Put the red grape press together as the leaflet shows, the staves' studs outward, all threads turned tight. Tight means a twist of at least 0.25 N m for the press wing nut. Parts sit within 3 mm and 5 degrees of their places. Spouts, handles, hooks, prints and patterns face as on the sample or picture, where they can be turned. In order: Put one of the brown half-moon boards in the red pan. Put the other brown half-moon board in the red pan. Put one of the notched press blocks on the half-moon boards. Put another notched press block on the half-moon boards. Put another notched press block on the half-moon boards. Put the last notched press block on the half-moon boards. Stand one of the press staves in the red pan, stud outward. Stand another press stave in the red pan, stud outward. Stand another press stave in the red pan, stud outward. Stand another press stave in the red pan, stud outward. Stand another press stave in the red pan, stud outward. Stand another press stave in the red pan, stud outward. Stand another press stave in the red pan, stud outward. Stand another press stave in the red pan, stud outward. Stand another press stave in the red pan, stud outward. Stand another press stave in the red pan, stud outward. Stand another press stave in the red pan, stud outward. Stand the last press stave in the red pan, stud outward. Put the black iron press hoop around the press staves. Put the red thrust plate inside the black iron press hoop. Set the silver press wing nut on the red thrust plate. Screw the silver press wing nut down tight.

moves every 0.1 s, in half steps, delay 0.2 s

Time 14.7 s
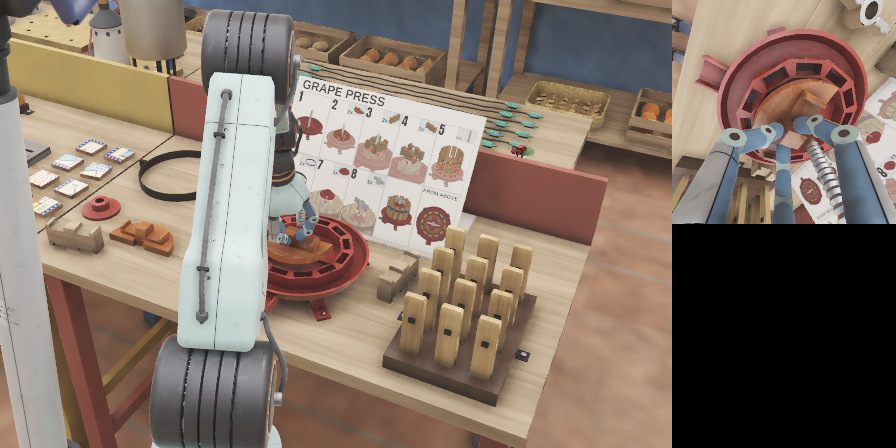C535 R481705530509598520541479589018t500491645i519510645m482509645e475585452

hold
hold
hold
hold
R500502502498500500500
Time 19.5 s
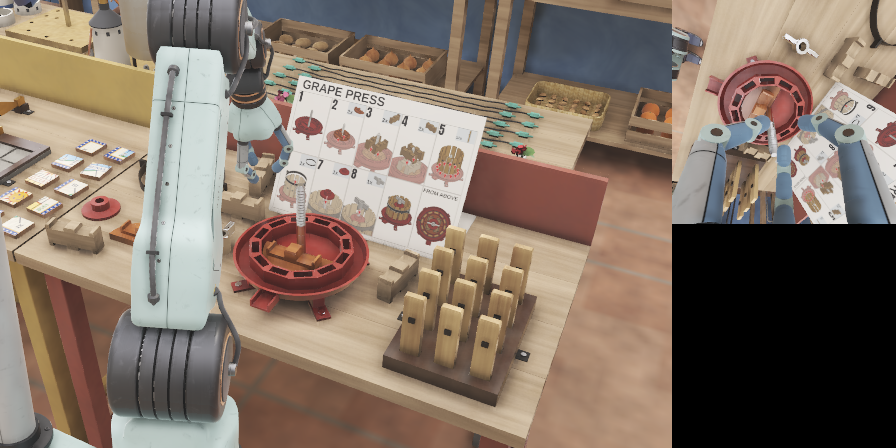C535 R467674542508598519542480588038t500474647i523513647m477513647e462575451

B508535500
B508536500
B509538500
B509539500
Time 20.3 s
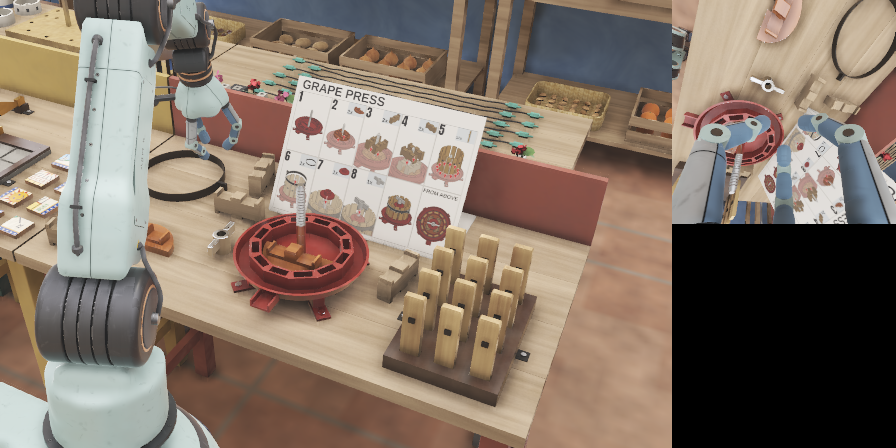C535 R442674563508598519542480588038t500474647i523513647m477513647e437575471

B509538499
B509538500
B508536500
B508534500
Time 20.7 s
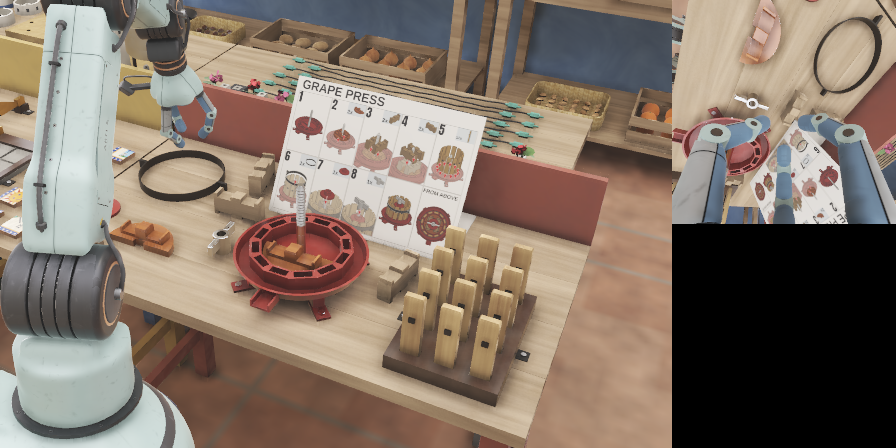C535 R429674573508598519543480588038t500474647i523513647m477513647e424575482

B508533500
B507531500
B507529500
B506527500
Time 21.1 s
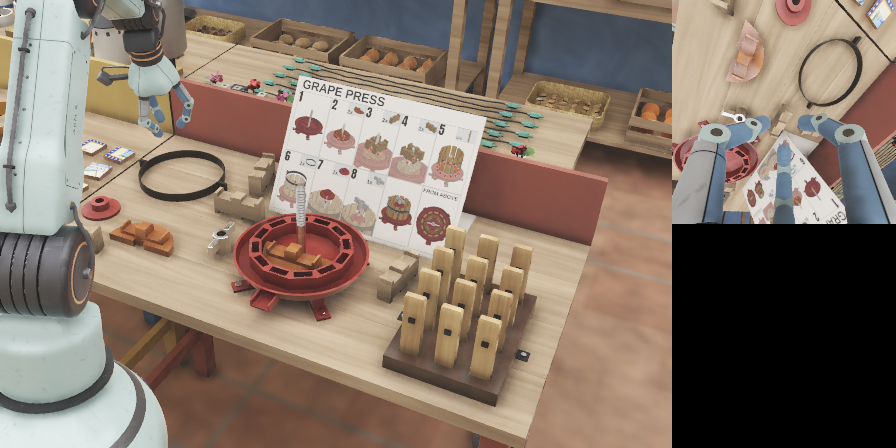C535 R417674583508598518543480588038t500474647i523513647m477513647e412575492

B505524500
B505521499
B505518500
B504515500
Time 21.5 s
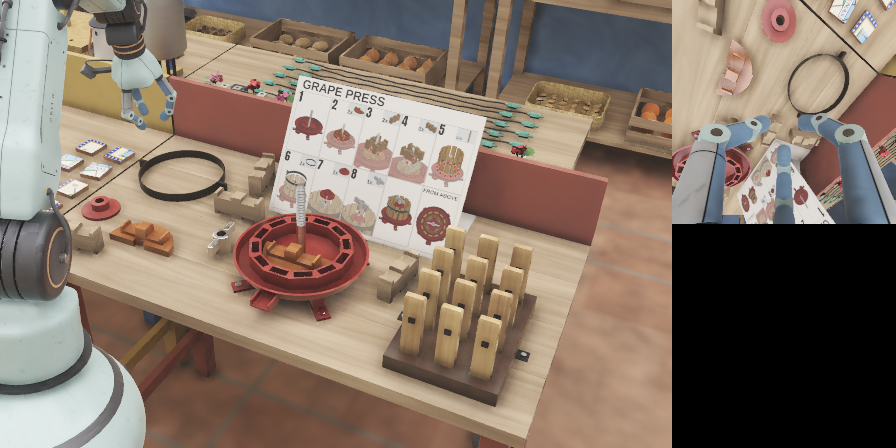C535 R408674590508598518543480588038t500474647i523513647m477513647e402575499

B503512500
B502509500
B501505500
hold
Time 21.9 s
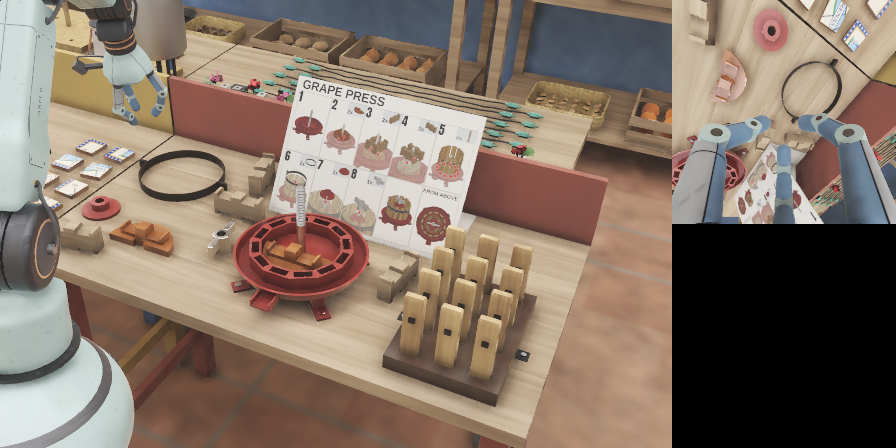C535 R403674595508598518543480588038t500474647i523513647m477513647e397575504

hold
R503494491498508502500
R501496484495520505500
R502528465488538512500
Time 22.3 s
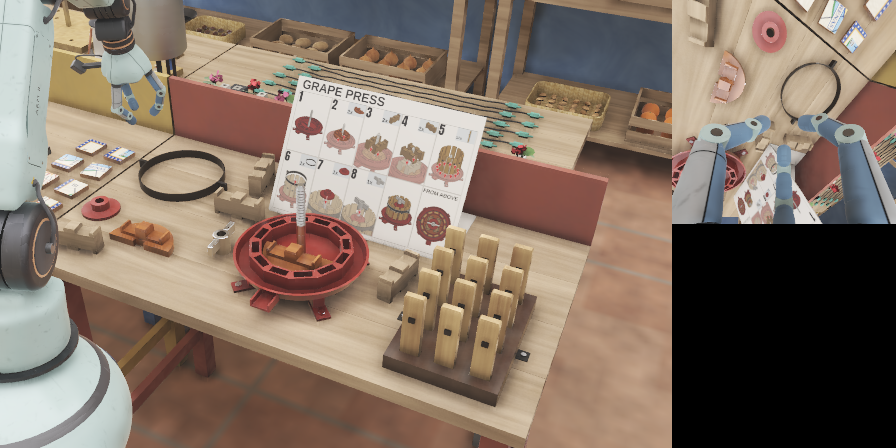C535 R403674594508598518545481587038t500474647i523513647m477513647e396574504

R505566448480558515500
R510588439476572516500
R509594436474576515500
R507596434471576509500
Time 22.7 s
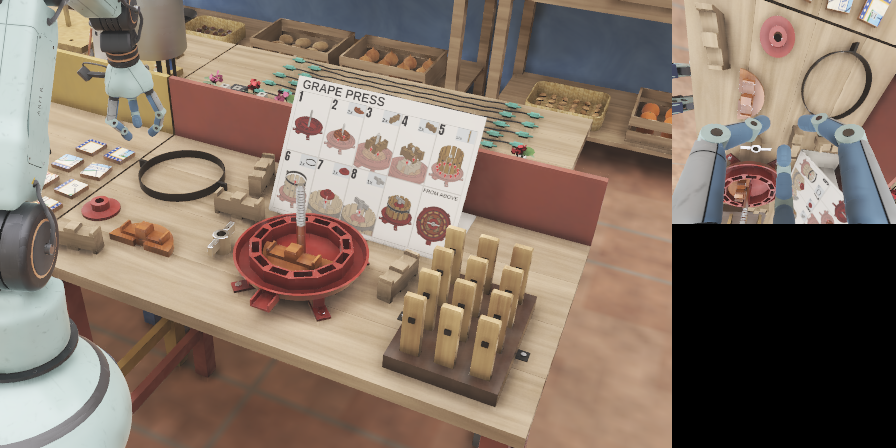C535 R404683586503600506572494569038t500474647i523513647m477513647e397576506

R508596438470572505500
R506596452476556504500
R505592469484536501500
R503576483492518499500
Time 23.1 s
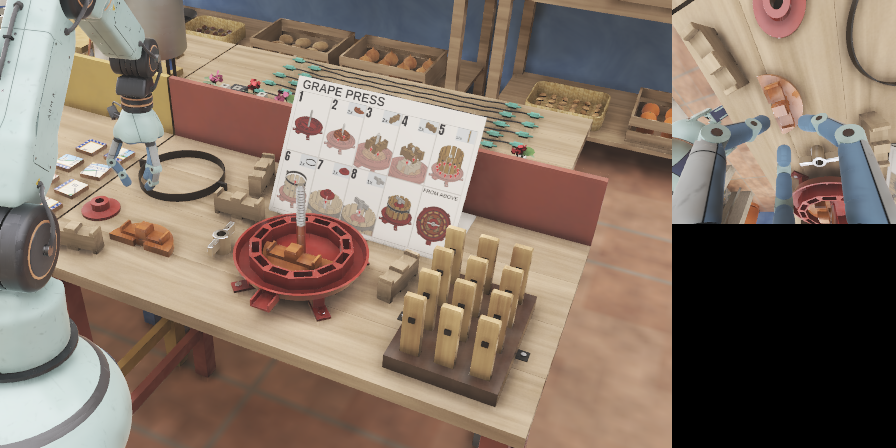C535 R405704572494599486597509521038t500474647i523513647m477513647e401583514

R501548496498506500500
R500524500
hold
hold
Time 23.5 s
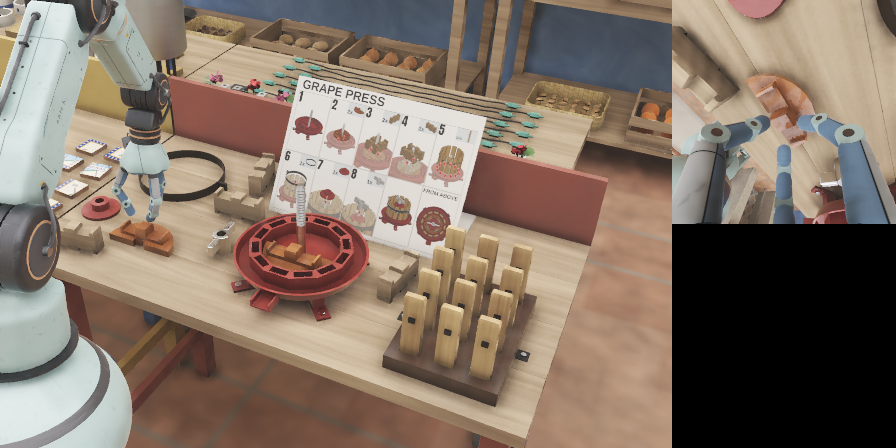C535 R406718568491598481599510508038t500474647i523513647m477513647e403591521

hold
hold
R502510498
R504520497
R504524497
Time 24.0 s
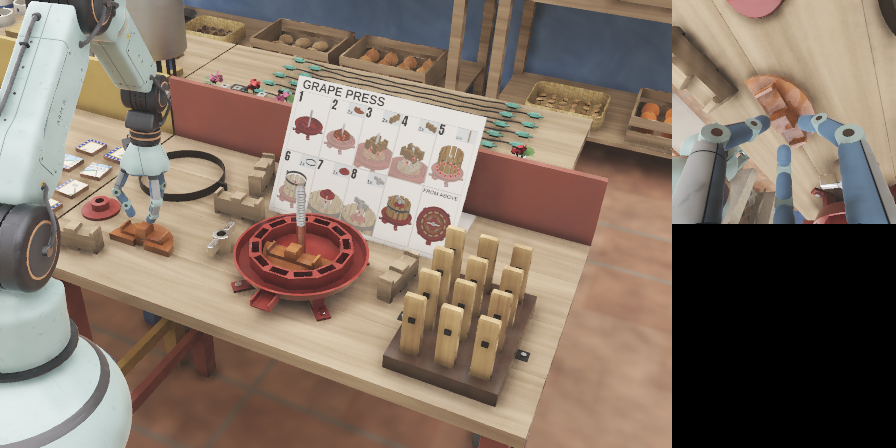C535 R406719568491598482599510509038t500474647i523513647m477513647e403592522

R502524498
R500524498
R500520500
R500510502
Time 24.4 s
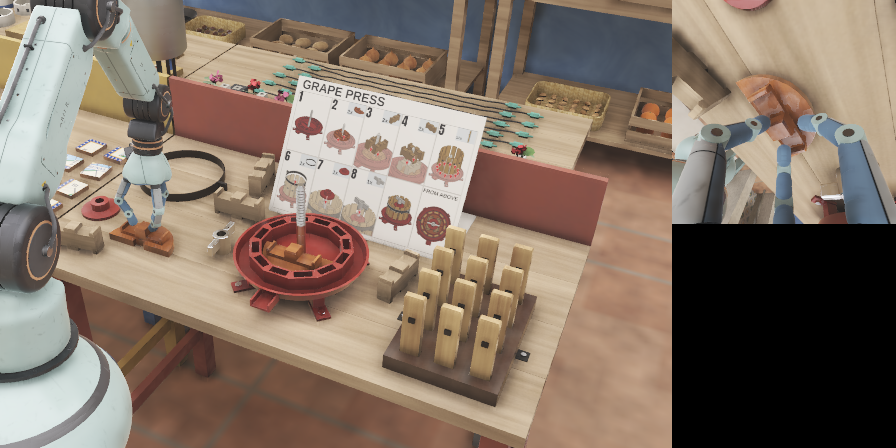C535 R406724568491598482599510509038t500474647i523513647m477513647e404595524

hold
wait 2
Rt500505500i495497500m505497500
hold
Rt500505500
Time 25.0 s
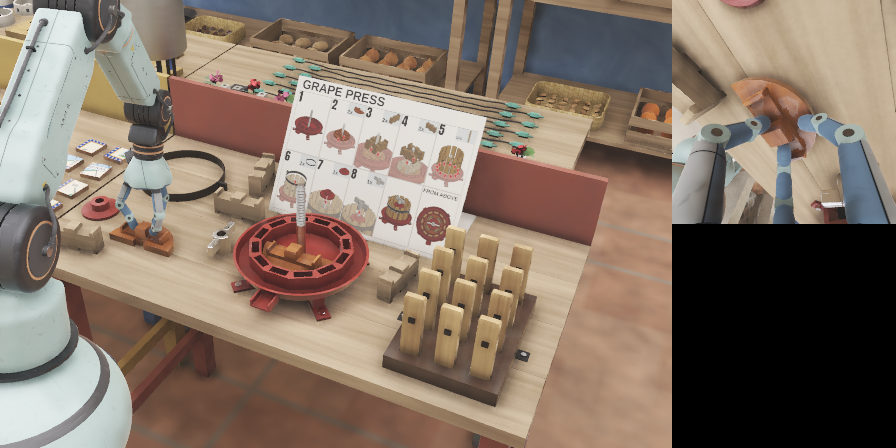C535 R406726568491598482599510509038t500474647i523513647m477513647e404596525

Rt500499500i495497500m505497500
Ri495497500m501500500
Ri495497500
Ri495497499
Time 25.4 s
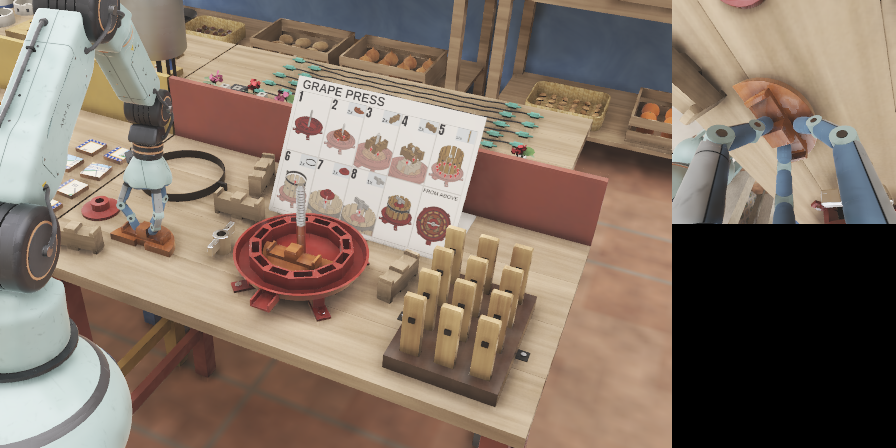C535 R406726568491598482599510509028t500476647i518510647m481511647e404596525

Ri495497500
Ri495497500
Ri496498500
Rt500503499i497498498m504497498
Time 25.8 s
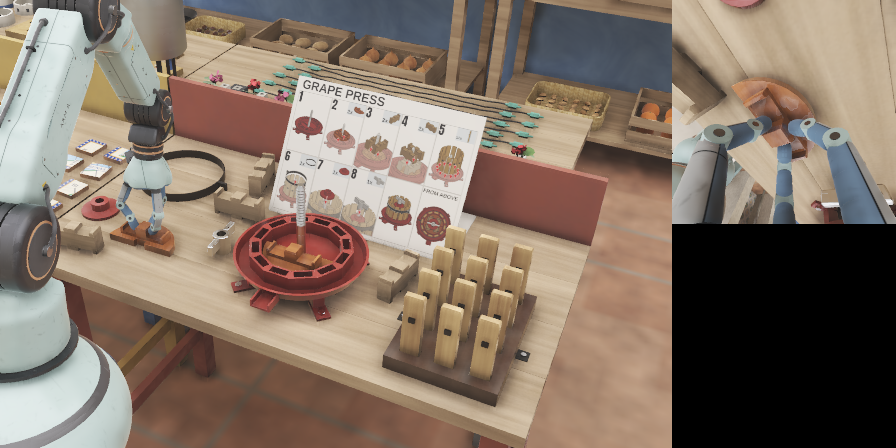C535 R406726568491598482599510509025t500475647i512507647m481512647e404596525

Rt500507497i494497495m509494496
hold
Rt500508497i493496496m509494496
R500488500t500508497i492495496m510493495
R502468500t500509497i491495496m511493495
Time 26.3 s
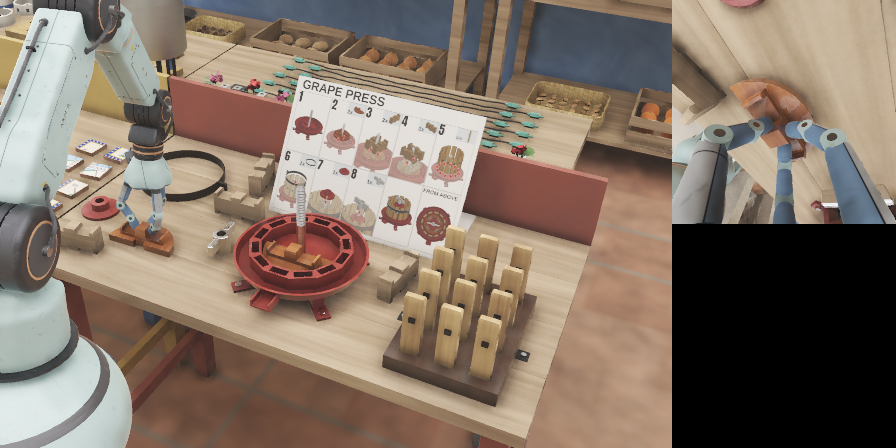C535 R406726568491598482599510509020t500477646i509505645m483511646e404596525

R527454502i491495495m511492494
R570450506
R603452509t500511496i489494493m513491493
R617454511t500512495i488493492m514490492
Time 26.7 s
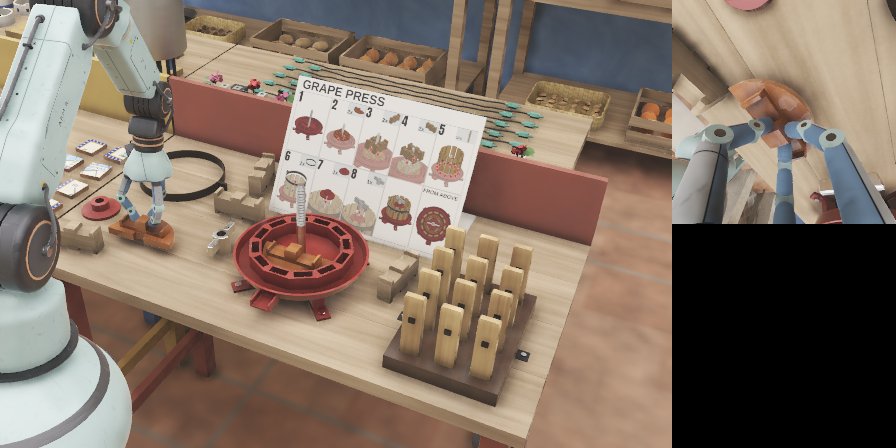C535 R408720568492598482599510509019t500477646i509505645m484511646e405593522

R619454510t500513495i487493492m515490492
R620454512
R623456510500502498500
R625458505m515489491
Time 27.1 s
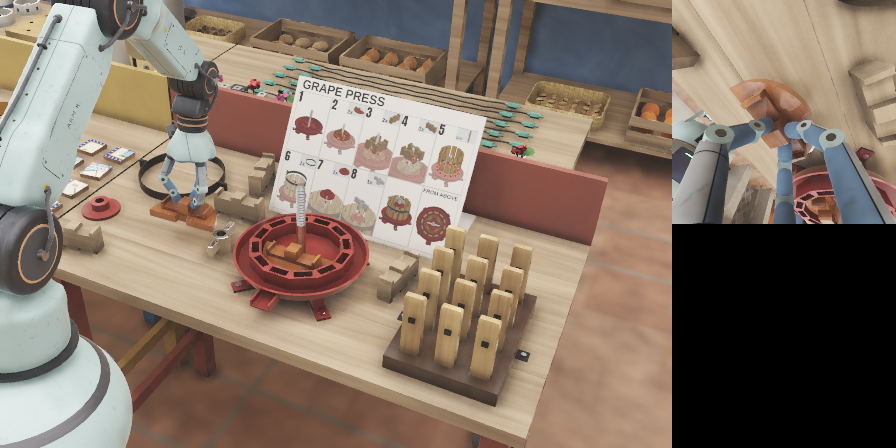C535 R432710570491598482599511509018t500478646i508504645m484510646e415592518

R621462498
R624466489
R621476473
R613492450
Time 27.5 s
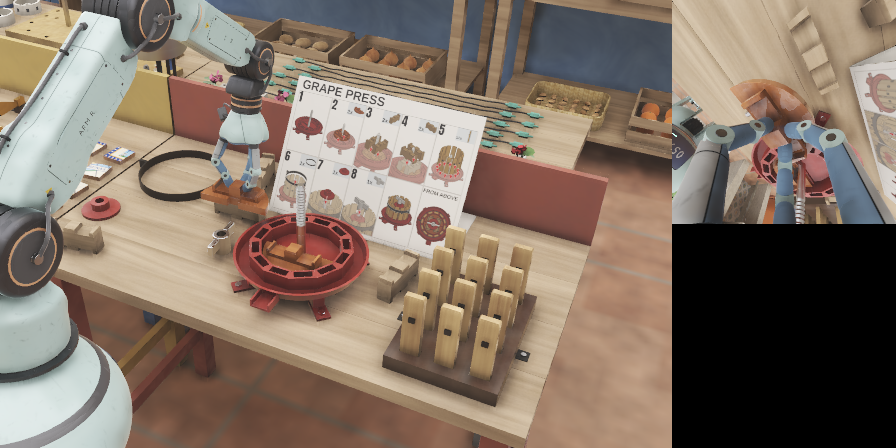C535 R459701571491598482599510508018t500478646i508505645m484511646e427596516

R600508430
R581522417500502498500
R558530425i488494493m514489491
R531532456
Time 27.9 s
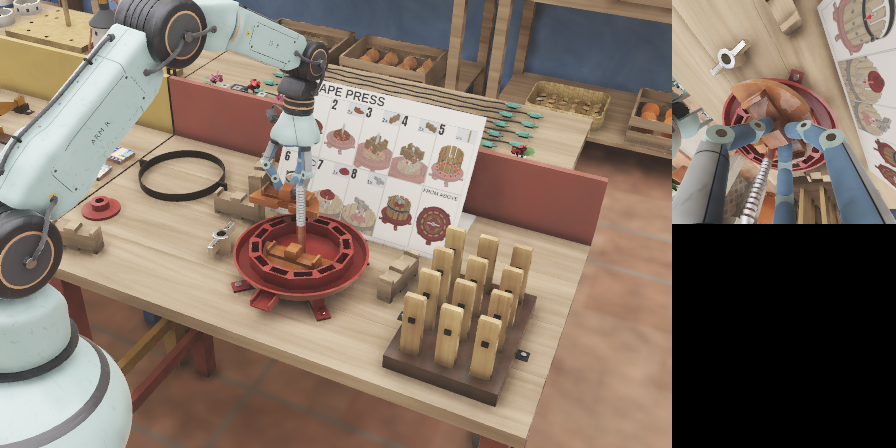C535 R484699561491598482599510508018t500478646i508505645m484511646e438599512

R513528482
R503514495
hold
hold
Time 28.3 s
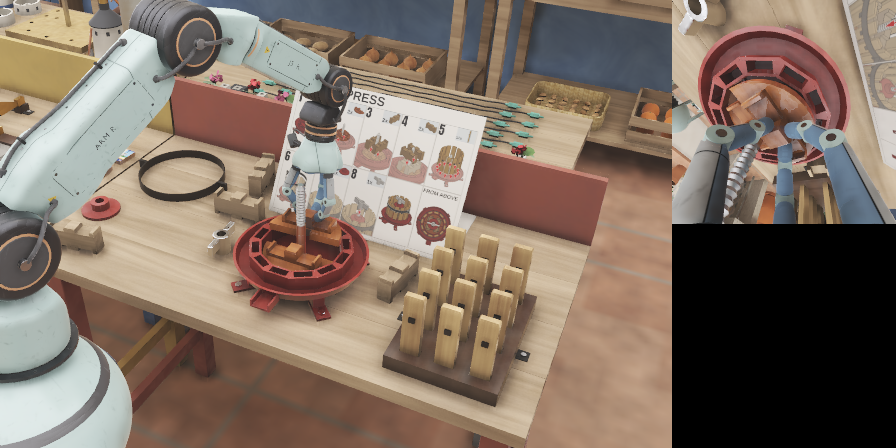C535 R492705550492598482599510507018t500478646i508505645m484511646e443600508

hold
hold
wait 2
R499502494503504504500
R496506490505508505500
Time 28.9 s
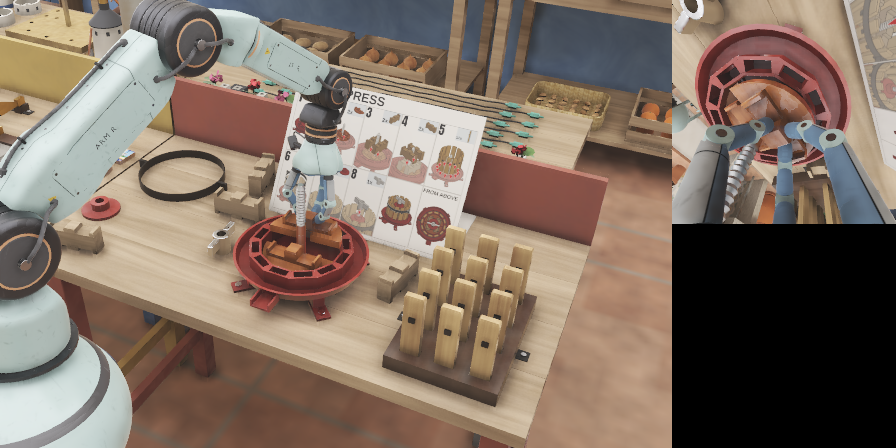C535 R492706550492598482599509507018t500478646i508505645m484511646e443600508

R499516492503506504500
R500524498
R500528500t500513494i489494494m514488492
R500526500
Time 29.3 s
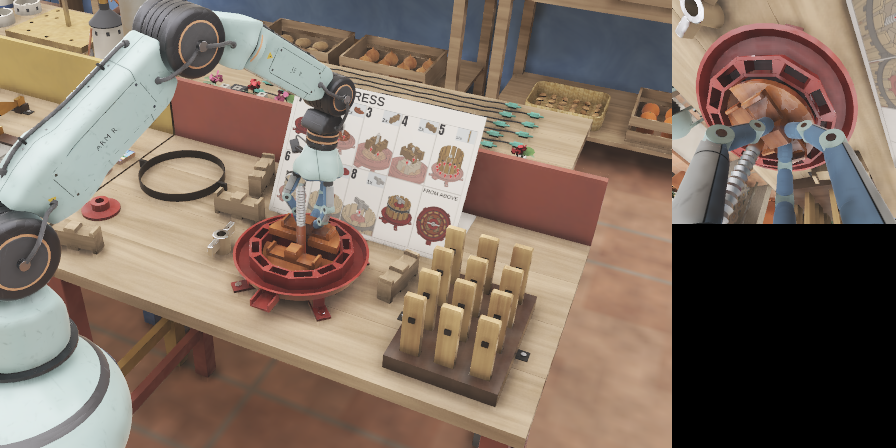C535 R492708548489598484599512503018t500478646i508505645m484511646e444600507

R500522500
R500518500
R500510500
hold
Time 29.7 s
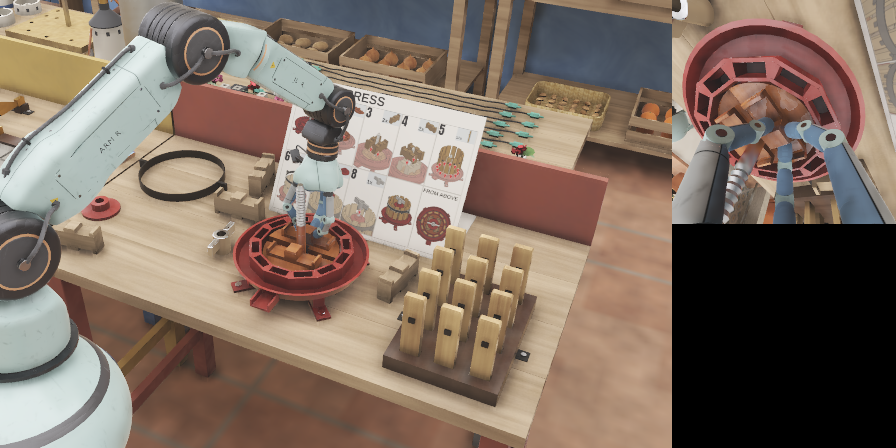C535 R492714548489598484599512503018t500478646i508505645m484511646e446603508

hold
R500502500t500506497i494497497m507493496
Rt500499500i499500500m501500500
Rt500498500i502501500m498501500
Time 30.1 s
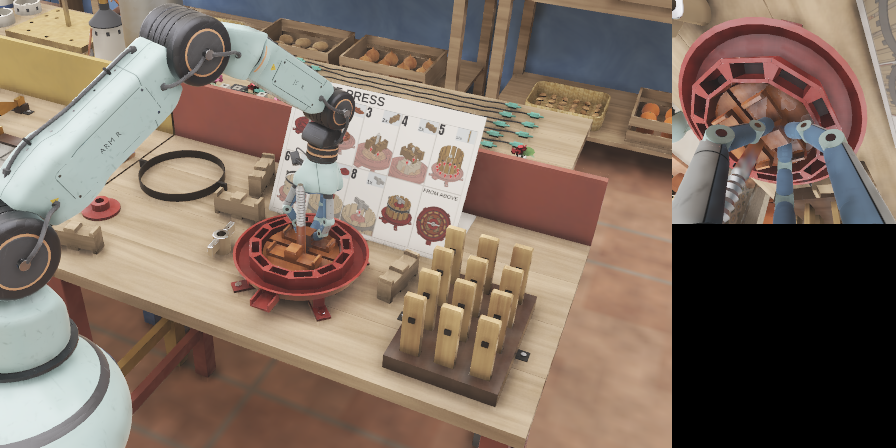C535 R492715548489598484599512503018t500478646i508505645m484511646e446604509

R500498500t500497500i504502500m497502500
R500480500t500494500i513507500m494503500
R498462502502498500500t500493500i514508501m494503500
R488458522506486499500t500498500m496501500
R473462547510472500500t500502500
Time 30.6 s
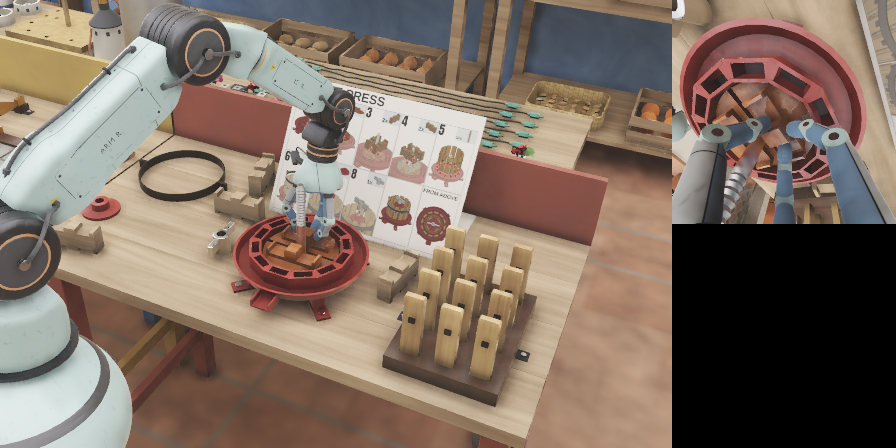C535 R492712549489598484599512503030t500472646i515508645m480513646e445602508

R456480578518456501500
R446494602524440498500
R441500609524434496500
R440500612523434494500
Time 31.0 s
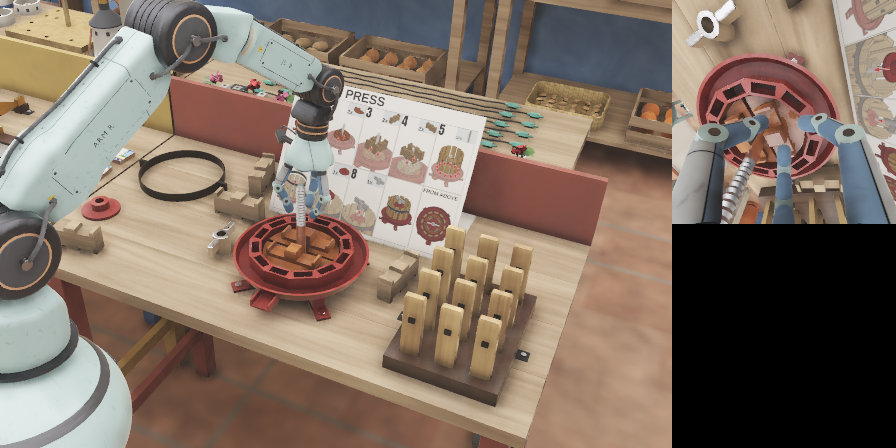C535 R487706559492599490597510524038t500472646i523513646m477513646e441599510

R440502612523436490500
R438502614524434488500
R440500614522432486500
R441506609520434485500
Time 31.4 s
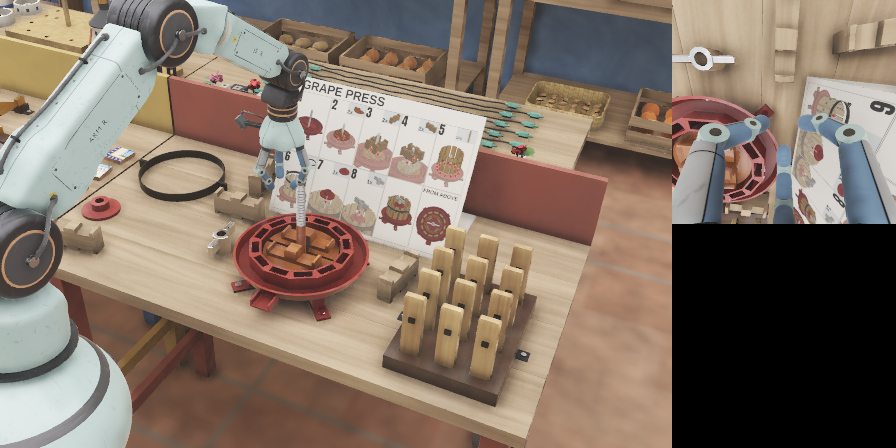C535 R474706583498600504573498568038t500473646i524513646m477513646e432601517

R449526596518444485500
R460546576514456486500
R477552542509476490500
R492546513
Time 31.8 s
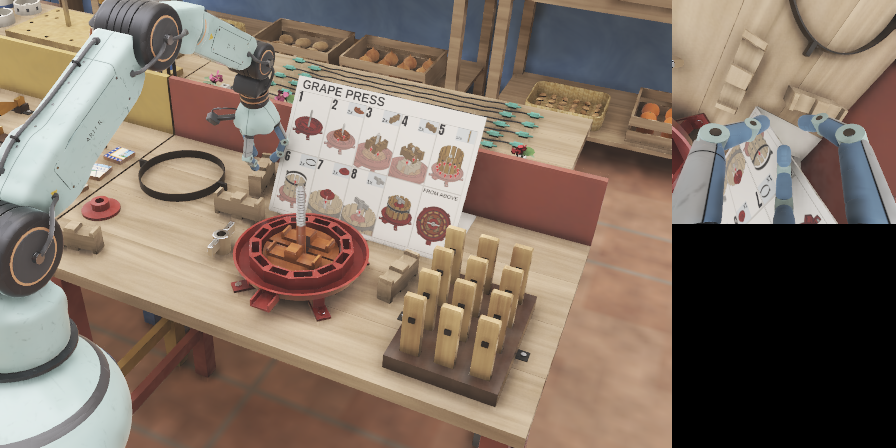C535 R462708607504598518533481592038t500473646i524513646m477513646e425607525

R502526500
hold
R502500500
hold
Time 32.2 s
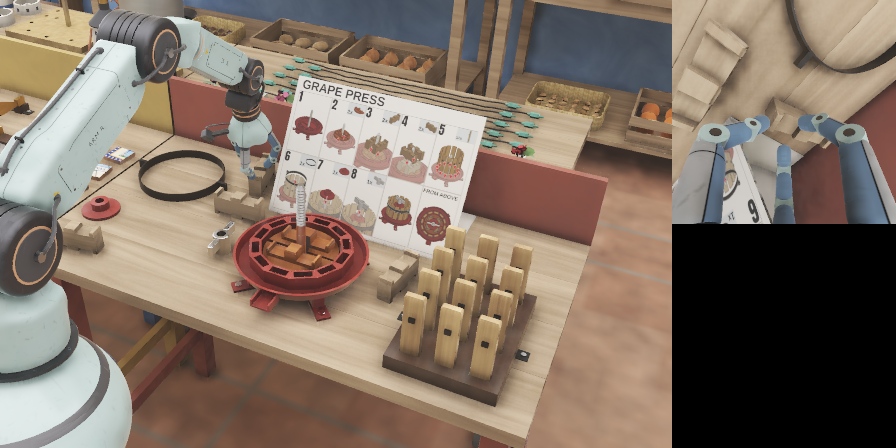C535 R458717612506597522522477595038t500473646i524513646m477513646e424613529

R500504500t500496500i503502500m496502500
R500516500
R500530498m497502500
R502534498500498500500
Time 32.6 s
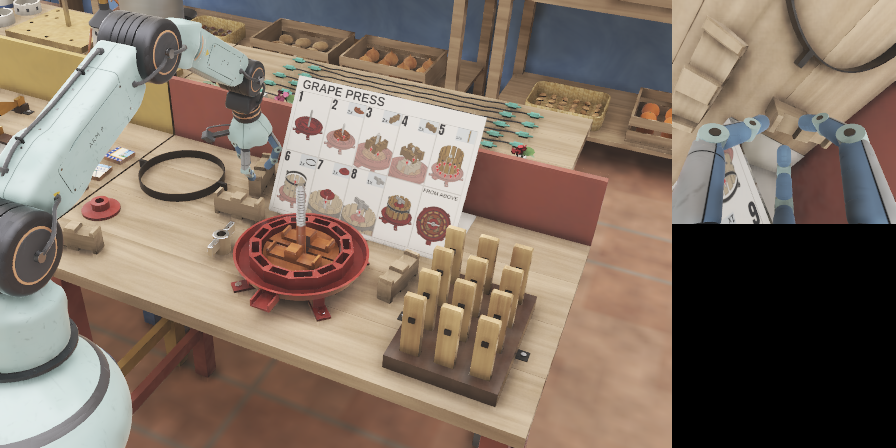C535 R459718612506597523522477595041t500471646i525514646m475514646e424613529

R502530500
R500518502
hold
hold
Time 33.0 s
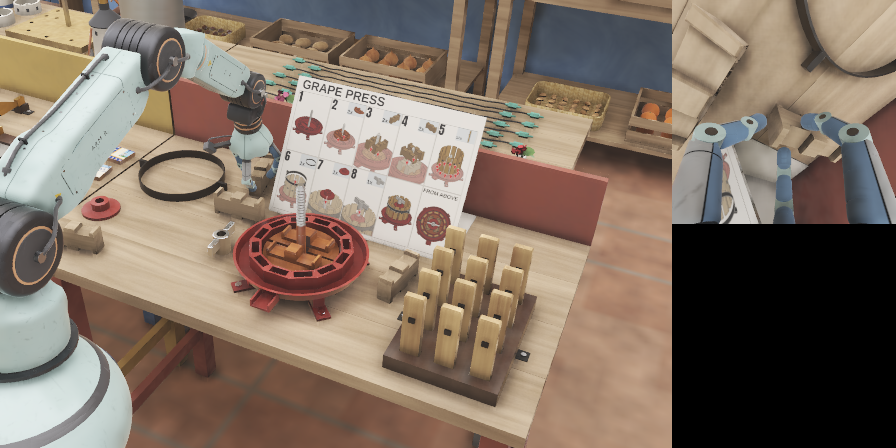C535 R459724612506597523522477595046t500469646i526515647m473515646e425617530

hold
Rt500505500i496498500m504498500
hold
Ri496498500m504498500
Rt500505500i496498500m504497500
Rt500505500i496498500m504497500
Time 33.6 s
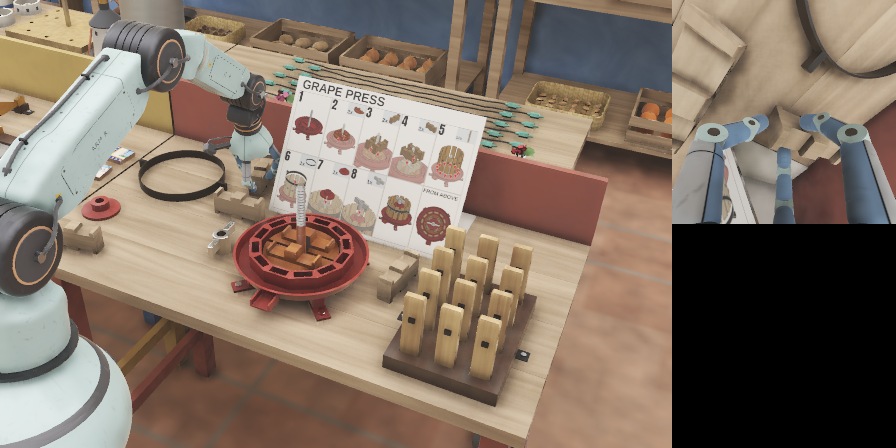C535 R459725612506597523522477595040t500472646i524514647m476514647e425618530

Ri496498500m504497500
Rt500505500i500500499m500501500
Rt500505500i500500499
Rt500501500i498499499m503499499
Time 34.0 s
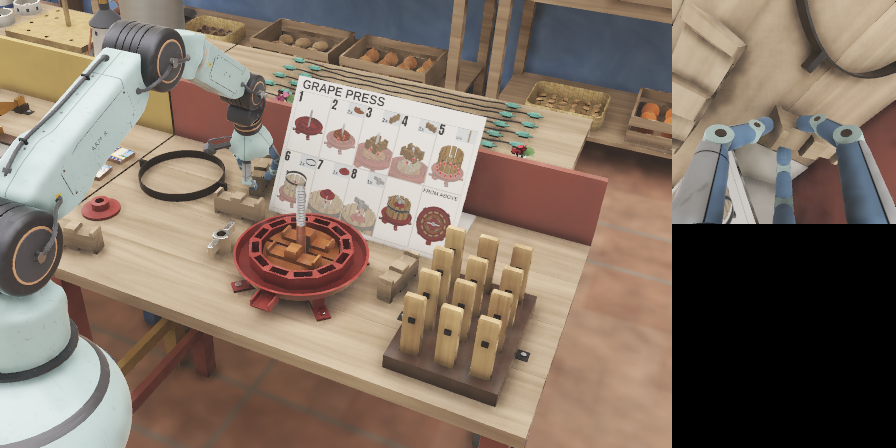C535 R459725612506597523522477595032t500478646i522512647m478512647e425618530

Rt500509495i483491493m517490492
Rt500519489i471483483m530482482
Rt500526484i464480474m537479473
R500488500i465482475m536481474
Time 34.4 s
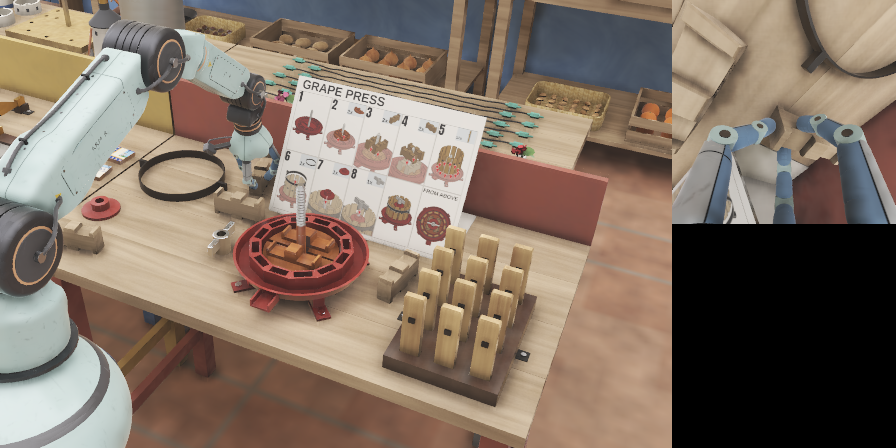C535 R459725612506597523522477595029t500481646i521512646m479512647e425618530

R500468500m535484474
R498444488500502500500i465484475m535484475
R497420468
R493422436502504500500t500522487m536484475
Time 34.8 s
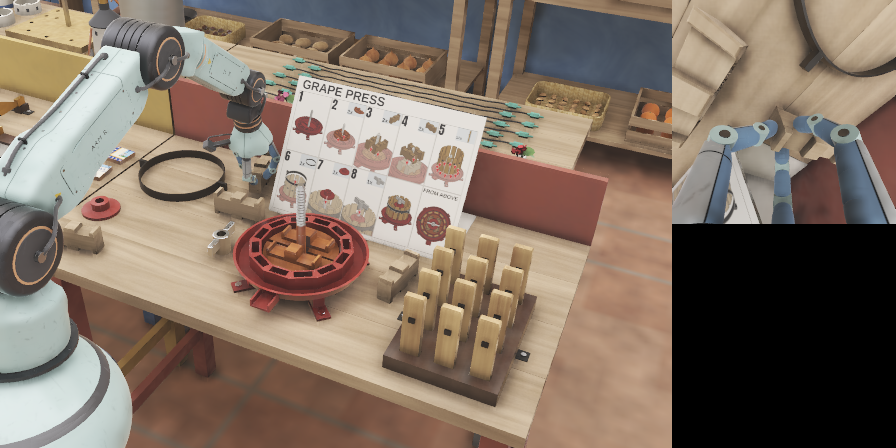C535 R459722612506597522522477595024t500484644i520509646m480508646e425616530

R489450400502508500500
R486474379502510500500
R487482372502510500500i464484475m536485474
R489486372502508500500
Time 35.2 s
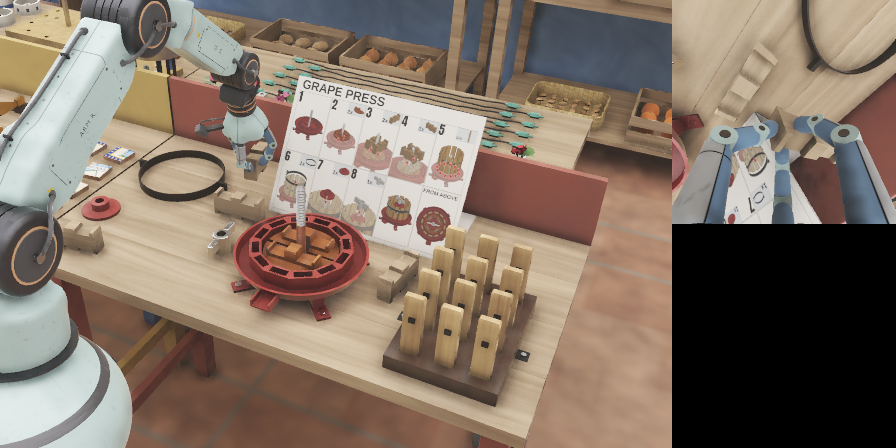C535 R457708599507597524525475594024t500484644i520510646m480509646e422597519

R489488372500508500500
R495486373500510500500
R505486373502510498500m537486474
R524486378502510498500
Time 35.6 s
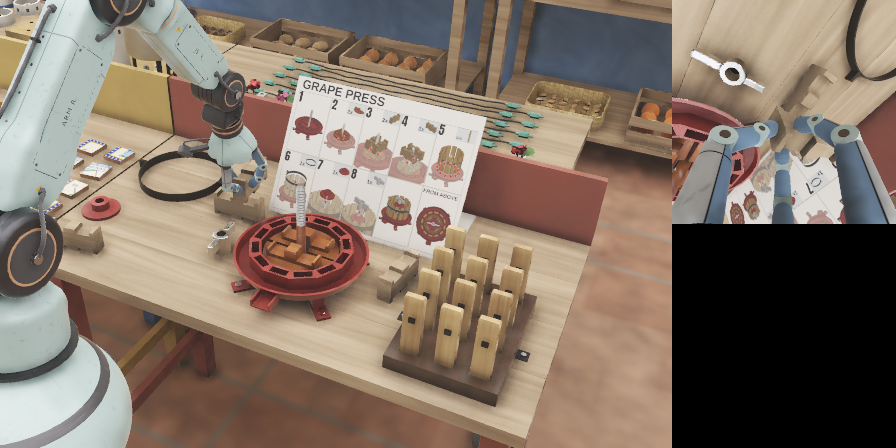C535 R455704572509596525531473591024t500484644i519510646m480509646e419580504

R545486383500510500500
R566488398500508500500
R584490419502506500500
R578500444502506500500t500521488i463484474m538486473
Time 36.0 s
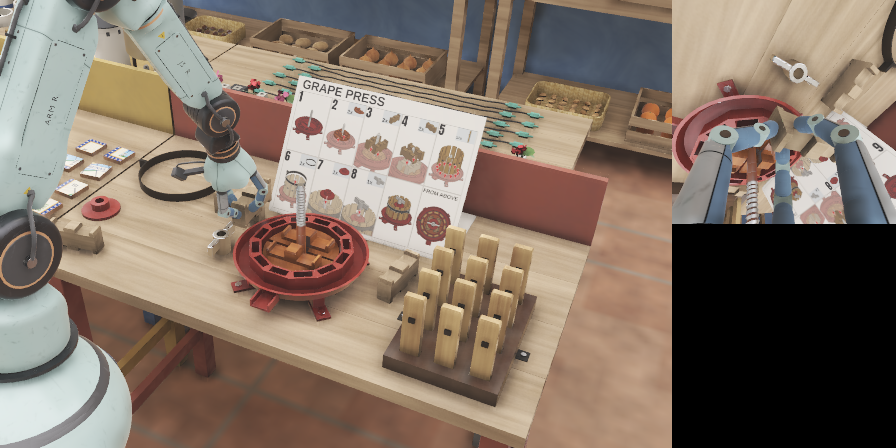C535 R459701545512596526538471588024t500485644i520510646m481509646e418570489

R553516465
R526520485
hold
R502502500
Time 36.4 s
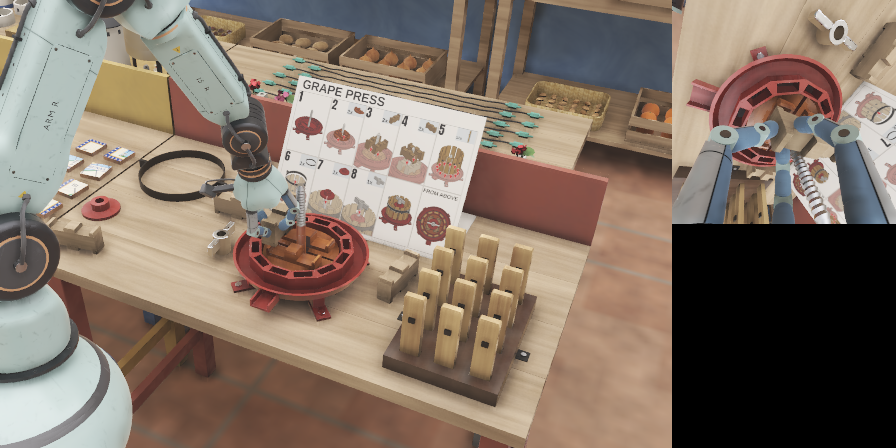C535 R475702531513596527541470586024t500485644i520510646m481510646e426571485

Rt500520489
hold
hold
hold
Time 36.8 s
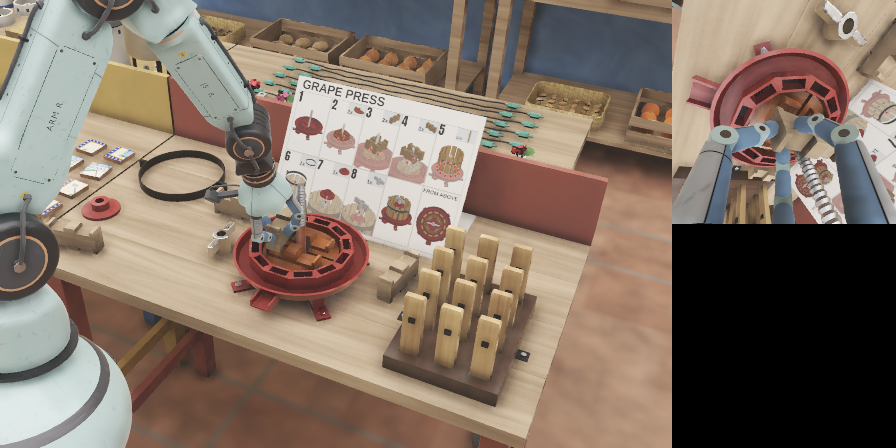C535 R475703531513596527541470586024t500485644i520510646m481510646e426571485

hold
R501502504498502500500t500519489i462485473
R503504508498502502500
R503514506
R500522502
